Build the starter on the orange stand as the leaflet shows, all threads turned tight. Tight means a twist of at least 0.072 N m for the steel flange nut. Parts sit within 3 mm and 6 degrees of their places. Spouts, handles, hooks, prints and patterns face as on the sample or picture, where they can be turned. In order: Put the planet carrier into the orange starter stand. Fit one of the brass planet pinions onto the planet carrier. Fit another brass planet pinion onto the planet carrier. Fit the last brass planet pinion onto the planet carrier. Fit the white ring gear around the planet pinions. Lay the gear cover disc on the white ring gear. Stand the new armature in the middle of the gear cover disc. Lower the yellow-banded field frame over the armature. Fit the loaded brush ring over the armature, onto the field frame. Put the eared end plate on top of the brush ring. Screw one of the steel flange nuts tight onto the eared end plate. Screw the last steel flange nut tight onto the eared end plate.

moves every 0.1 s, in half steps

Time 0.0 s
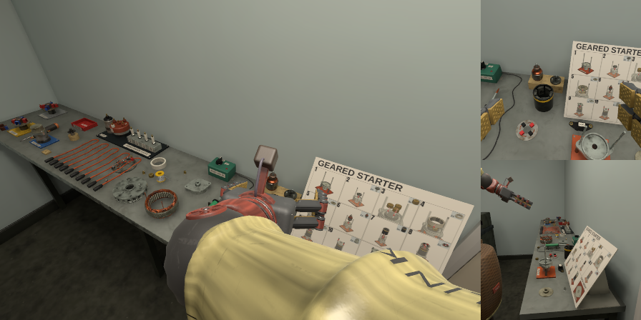C537 R521580331536549579592492463132e543490201

R501496497
B500502500
B499507502
B499514504
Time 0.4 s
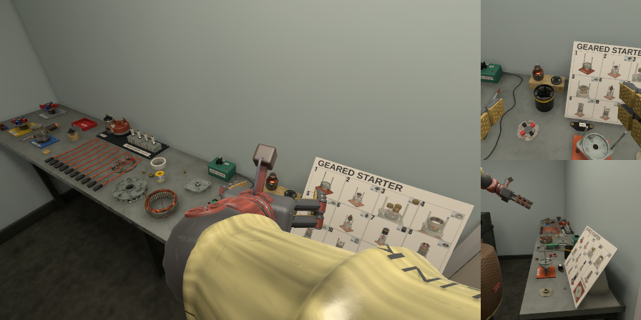C537 R520580331536550579593492463132e542490202

B498521505
B498528506
B497535508
B497541510
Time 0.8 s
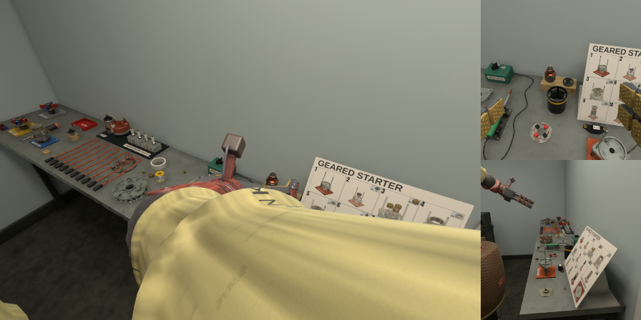C537 R508580338534550580593492465132e534490209

B496546512
B495550513
B495554513
B495558514
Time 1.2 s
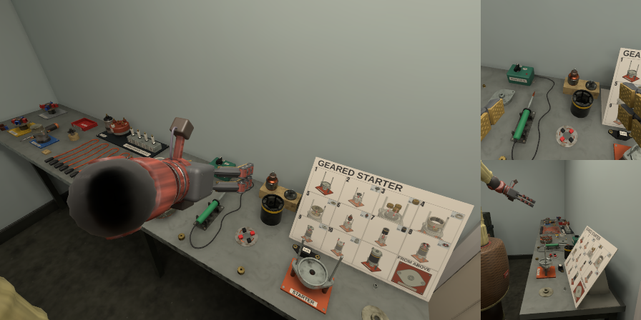C537 R487580350531550581594492468132e519490221

B495561515
B494562515
B494562515
B494561515
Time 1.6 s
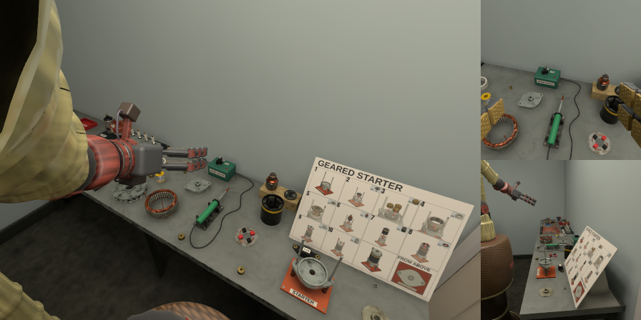C537 R461580364528550582596492472132e499490235

B494560515
B494558514
B495555513
B496551512
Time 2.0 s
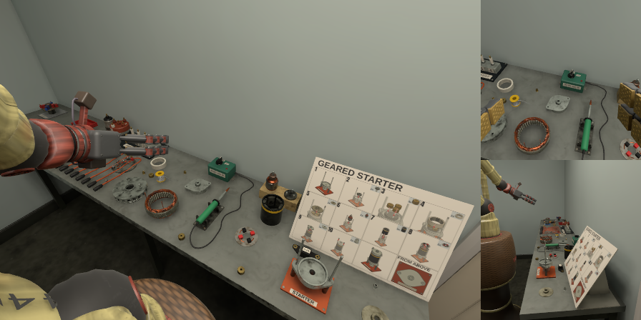C537 R440580373525550583597492476132e479490248

B496546511
B496541510
B497535509
B498529507
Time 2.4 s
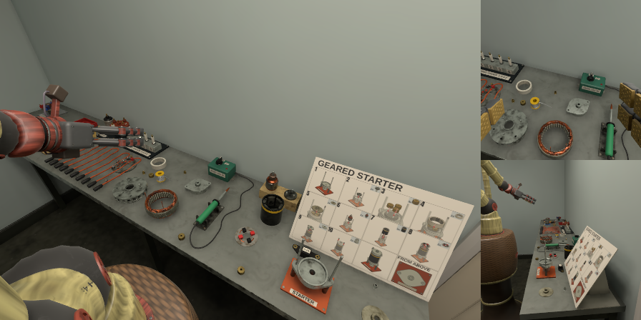C537 R420580382523550584597492479132e465490257

B498522505
B499515504
B499508502
hold
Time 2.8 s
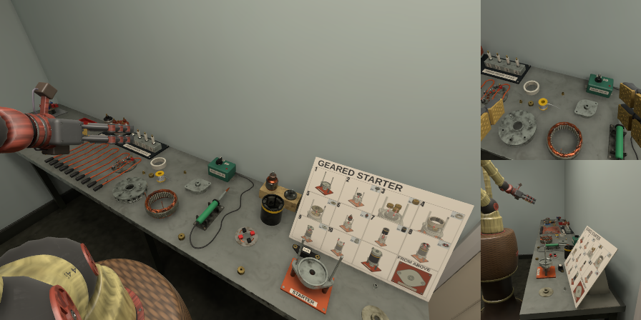C537 R414580384522550584598492479132e459490260

hold
hold
hold
hold
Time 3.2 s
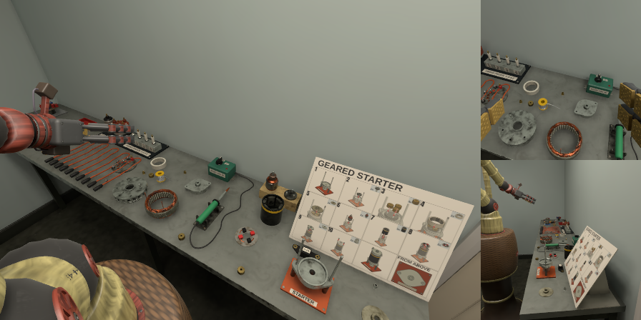C537 R415580384522550584598492480132e458490260

hold
hold
hold
R519500500498502504497
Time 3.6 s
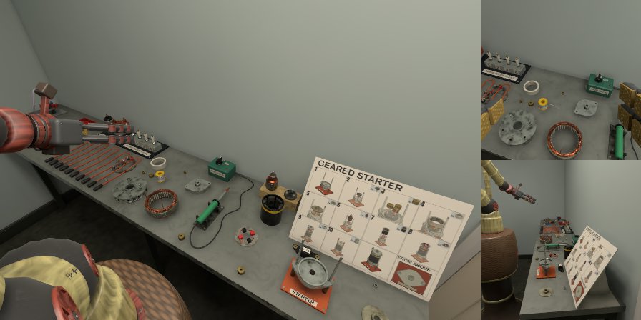C537 R415580384522550584598492480132e458490261

R537506505495506510491
R563512509489512516500
R580516510485516521485
R593518512483518525500
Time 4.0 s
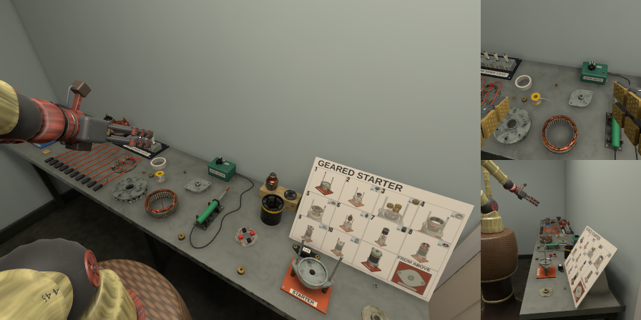C537 R428583387522559578596502472118e453489254

R595518515483518525488
R596518517482520524500
R596522517481522522490
R595520518482524521500e449456568
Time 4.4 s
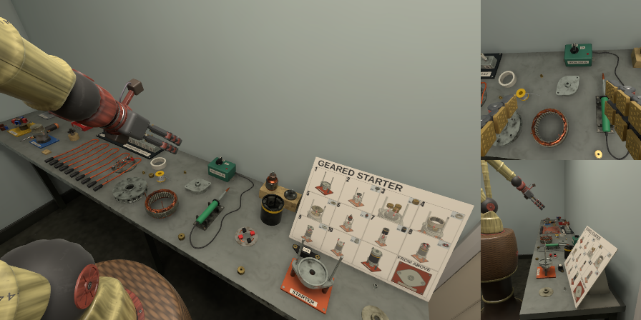C537 R447588391520572566590513459105e438481257

R592518517483522518500
R591514513483522518493e481470578
R595518511482524516500e492482581
R599516513482526516489e505496582
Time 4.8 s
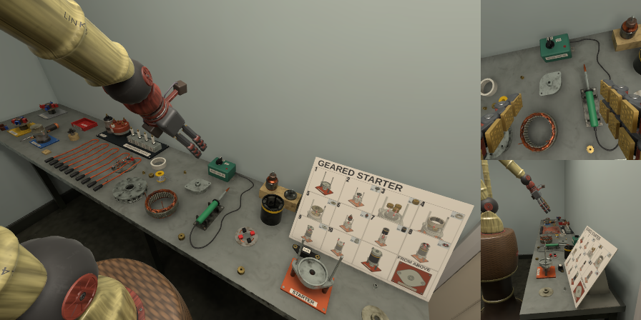C537 R463592394519581556582519445097e433474273

R603518512480528517500
R605520516482528516489
R609522518483530514500
R611524517484530512488
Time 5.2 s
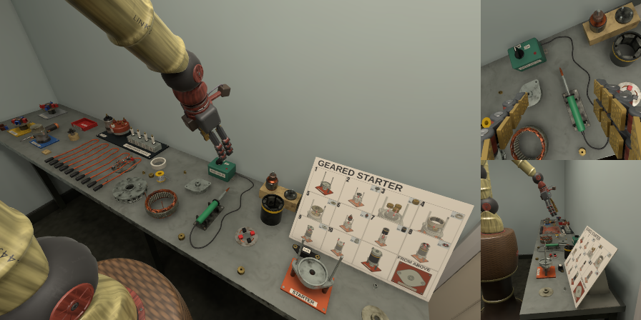C537 R487597399517590539565520427082e439474292

R610524515486532511500
R610522515489532509489
R609522518493532507500
R609522518496532505489
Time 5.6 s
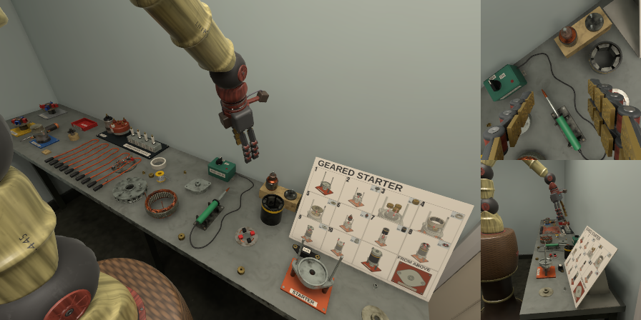C537 R509602403517594529546519413068e450477308

R609522518499532503500
R609522518502532503488
R610522520506532501500
R606528520504532502490
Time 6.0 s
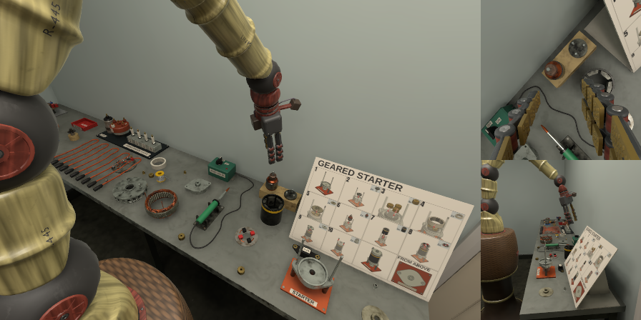C537 R532608408520594527525521406052e463482320

R600536519495530503500
R586550516484526505494
R570562512475522506500
R550574508472518504500
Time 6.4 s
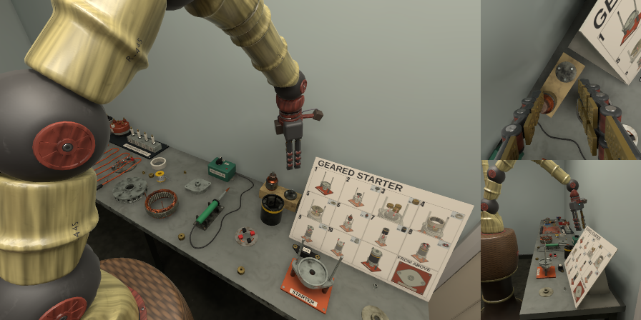C537 R549619411519598512507510401044e477493333

R534580504472514504500
R518576503476510503500
R506560498487506501500
R501536497494502499497
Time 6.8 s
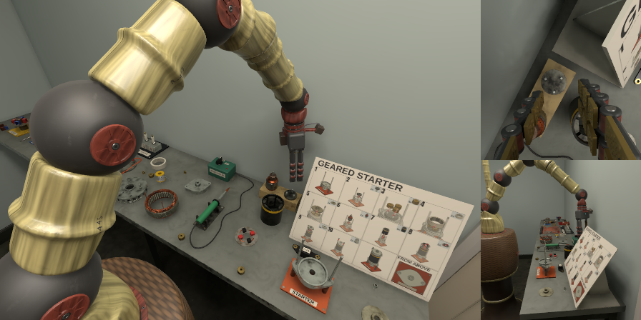C537 R553634412516599497501497400044e486506346

R498512497499500498497
R496500498499500498497
hold
R499498498500500500500
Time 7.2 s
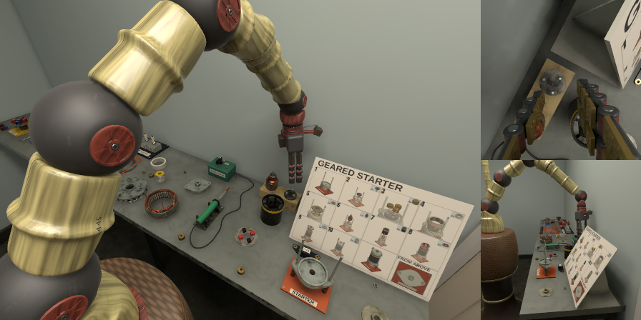C537 R552635412517598496501496400041e486507347

hold
hold
hold
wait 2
R498494497
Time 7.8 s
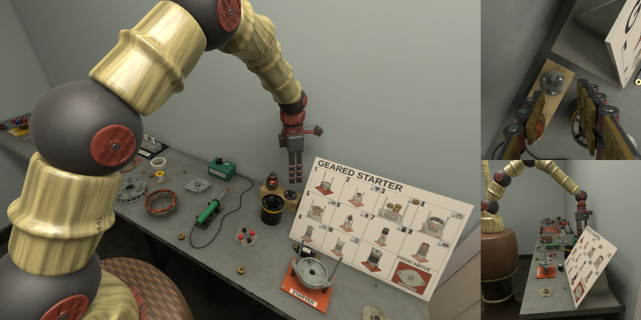C537 R553635412517598496501496400041e486507347

hold
R498494497
hold
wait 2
R499504498e504516507
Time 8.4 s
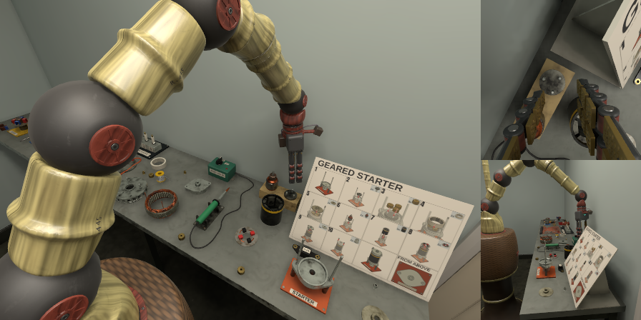C537 R552635412517598496501496400041e486506346

R499520498e505530508
R498538497e508544512
R499542498e508546512
R499532498e505540508
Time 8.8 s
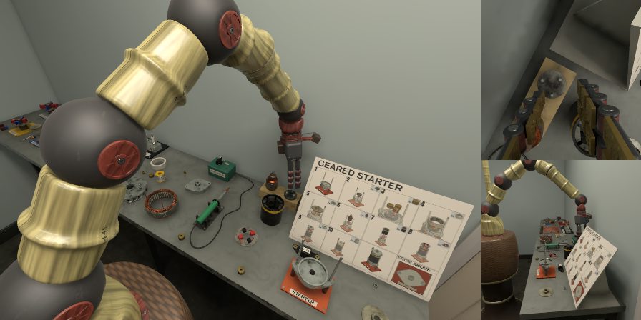C537 R552642412517598496501496400041e487512347

R499524498e504536507
R498522497e503534505
R499522498e504536507
R501514497e502532503
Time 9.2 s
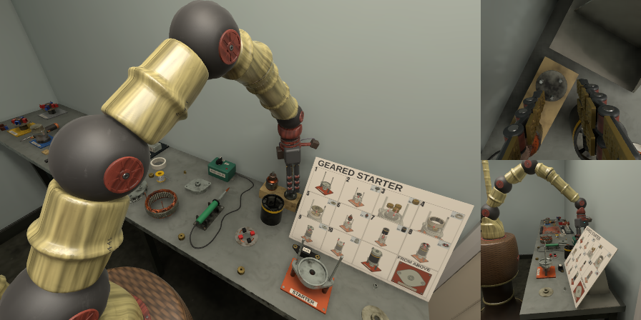C537 R552647412517598496501496400041e486518347

Re502524503
hold
hold
hold
hold
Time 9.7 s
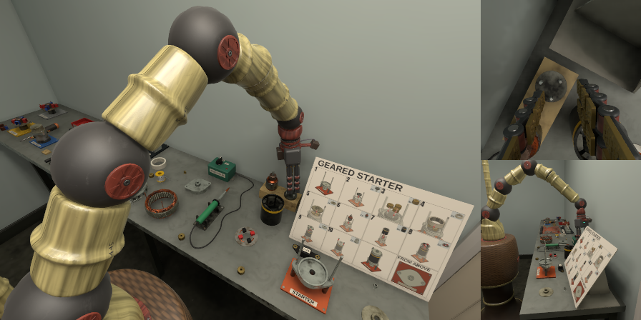C537 R552648411517598496501496400041e486520346

R505508511
R511516521503502501500
R510530520
R505536508
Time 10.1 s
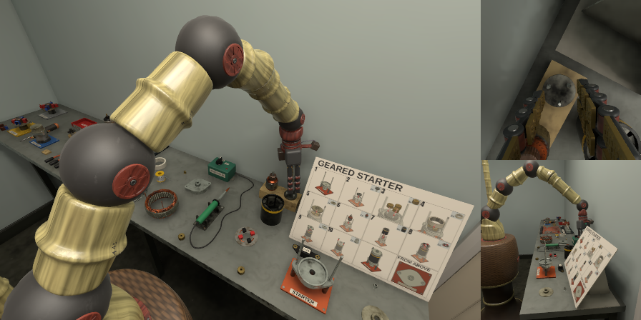C537 R554651415516599497500497400041e488523349

R499538498
R498532497
R498518497
R499506498
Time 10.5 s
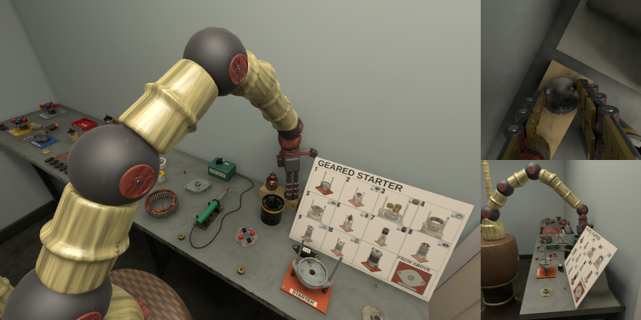C537 R554658415517599497500497400041e490527351

hold
R499496498500500500483
hold
hold
hold
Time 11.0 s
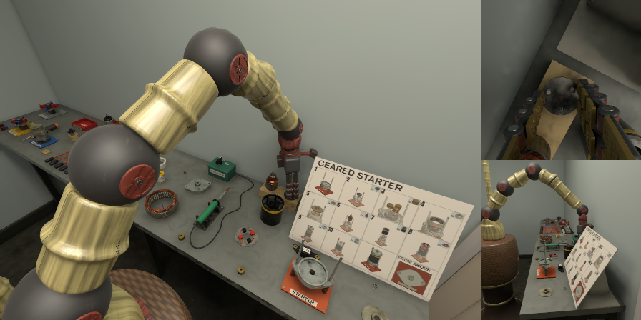C537 R554658415517599497500497400041e490527351

hold
hold
hold
hold
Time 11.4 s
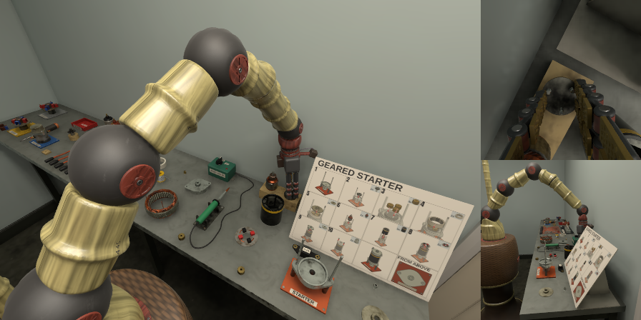C537 R554658415517599497500497400035e490527351

hold
hold
R499480498
R499462498
R500440500
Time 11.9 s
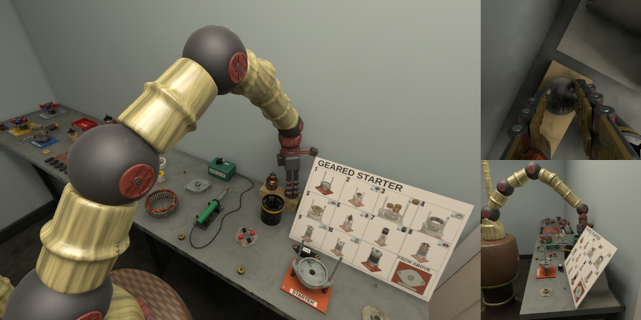C537 R554657415517599497500497400035e489525350

R499432498
R499416498
R501404497
R502388499
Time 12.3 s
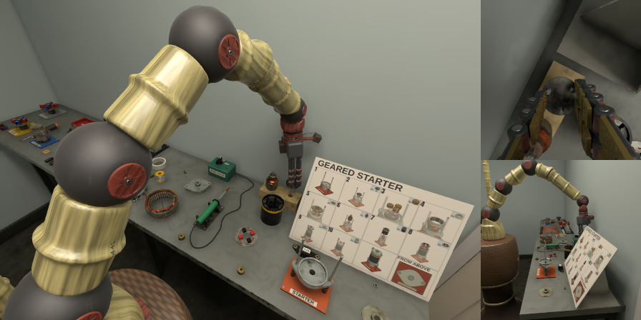C537 R554640415517599497500497400035e485518346

R502382499
R500376500502500499500
R500378496506500498500
R500380486517498494500
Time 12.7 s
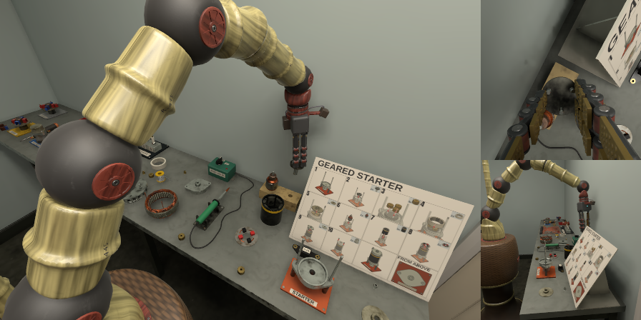C537 R554617415517599499500499400035e480510339

R501384471528498492500
R499394446532498491500
R499406427531498489500
R499434406521498491500
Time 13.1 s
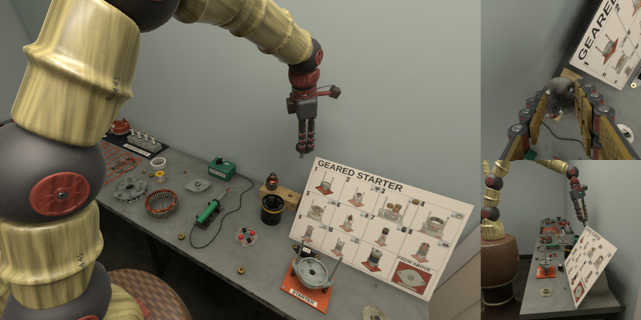C537 R554596406523595520503520402035e469496320

R499458394508500495500
R500484386
R499500384496502498500
R499508380493502497500
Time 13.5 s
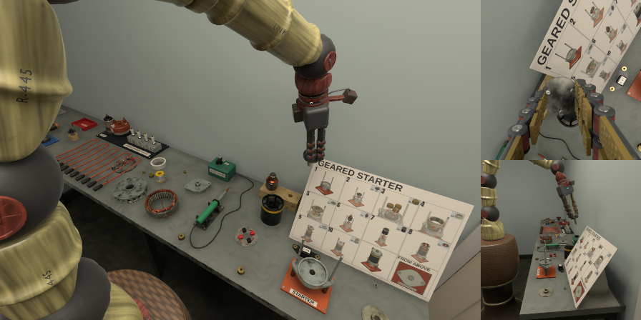C537 R554591386526594524503524403035e460490305

R496510379491502497500
R496516379492502498500
R497522381490502499500
R498534385490502499500
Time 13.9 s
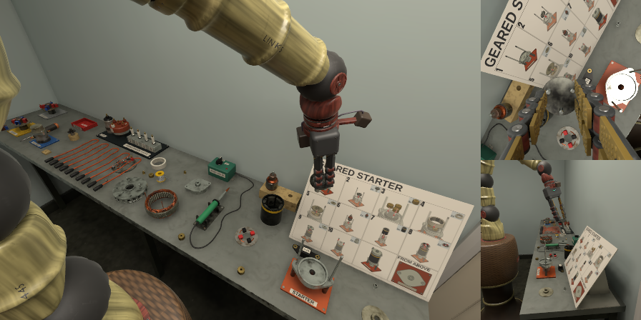C537 R554595360528594519503519402035e453488296

R497548392488500500500
R496568405484502505500
R496582419479502509500
R496598438475502513500
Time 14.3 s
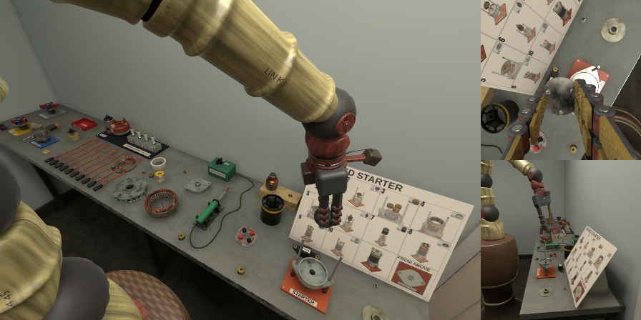C537 R554608340526596510501510401035e455489294

R497606454477502512500
R497604473482502509500
R496594486489502505500
R494570494
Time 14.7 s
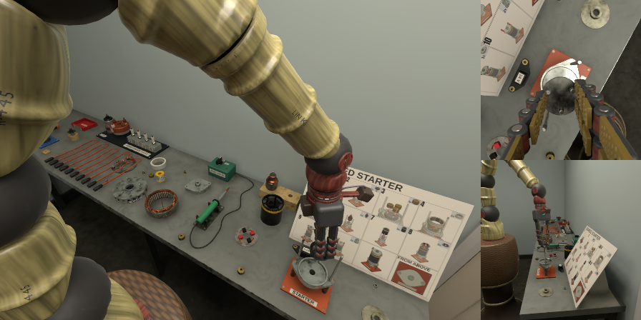C537 R554629334519598497500498400035e469494301

R496546498
R496520500
hold
hold
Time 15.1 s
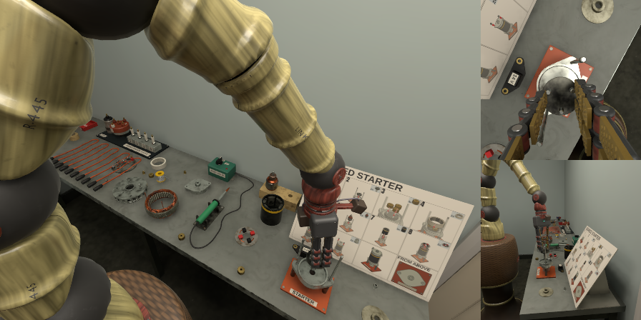C537 R554636334519598497499497400035e472496303

hold
hold
R499496498
R499498498
R499502498
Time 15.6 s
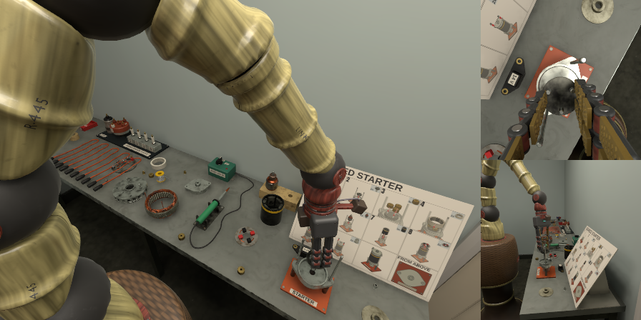C537 R554636334519598497499497400035e473496303

R500504500
R500504500
R500504500503500501500
R499506498
